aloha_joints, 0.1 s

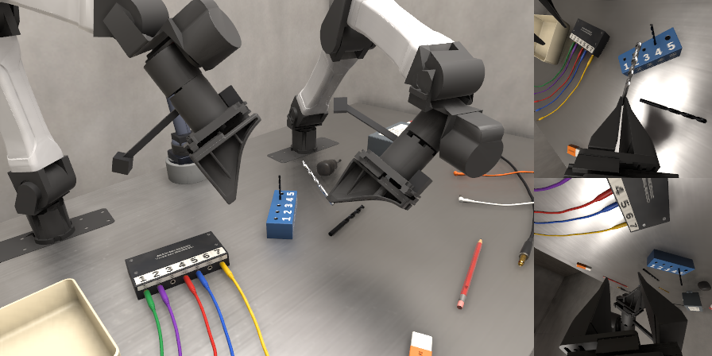R joints 39 -6 113 40 88 -32, 342 -95 129, 40 37 -84, -89 37 -27, 47. L joints 17 42 69 77 50 25, 390 72 83, -29 -59 -75, -27 80 -53, 5. Camera 761 -320 380, -73 52 -44, 59 80 -4
[0.289, 0.737, 1.207, 1.336, 0.864, 0.428, 0.06, 0.678, -0.103, 1.967, 0.698, 1.535, -0.561, 0.63]

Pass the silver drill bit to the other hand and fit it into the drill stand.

[0.290, 0.708, 1.290, 1.304, 0.809, 0.539, 0.00, 0.742, -0.119, 2.001, 0.629, 1.534, -0.636, 0.63]
